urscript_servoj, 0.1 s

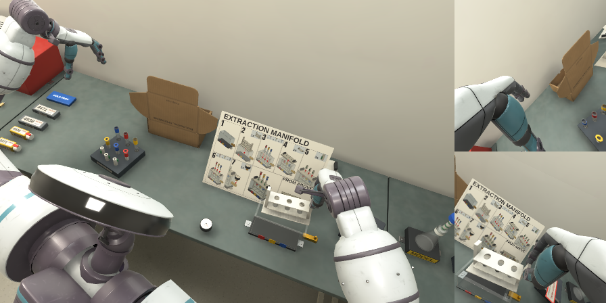R joints 129 72 -69 124 81 -77 36, 662 -280 266, 4 1 -100, 95 29 4, 0, tips 25 44 152, 28 74 155, 9 56 78. L joints 34 77 46 107 82 -99 8, 548 638 321, 0 0 -100, -100 0 0, 119, tips 21 13 152, 30 -130 154, 6 -130 154. Torso joints 282. Camera 39 -313 1063, 56 33 -76, 61 -78 11
servoj([2.2504, 1.2521, -1.2051, 2.1604, 1.4139, -1.3411, 0.6334]) # right
rq_move(255) # right
set_thumb([0.025, 0.044, 0.152]) # right
set_index([0.028, 0.074, 0.155]) # right
set_middle([0.009, 0.056, 0.078]) # right
servoj([0.6004, 1.3487, 0.8007, 1.8689, 1.4373, -1.7292, 0.1375]) # left
rq_move(0) # left
set_thumb([0.021, 0.013, 0.152]) # left
set_index([0.030, -0.130, 0.154]) # left
set_middle([0.006, -0.130, 0.154]) # left
set_torso([0.282])

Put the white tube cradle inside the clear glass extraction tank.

servoj([2.2495, 1.2617, -1.2017, 2.1804, 1.4033, -1.3462, 0.6719]) # right
set_thumb([0.031, 0.072, 0.141]) # right
set_index([0.029, 0.046, 0.143]) # right
